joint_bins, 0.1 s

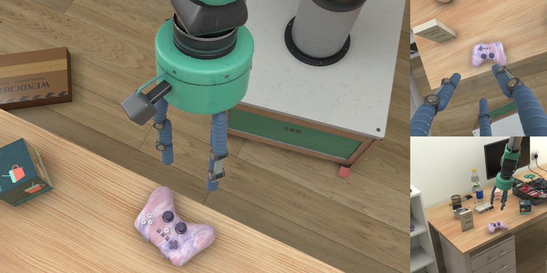R joints 18 9 43 101 35 13 116, 655 -165 229, 31 4 -95, 21 -98 3, 67. Torso joints 149. Camera 840 -97 794, -36 -11 -93, -28 96 -1

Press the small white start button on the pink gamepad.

127 122 145 118 141 119 119 55 128
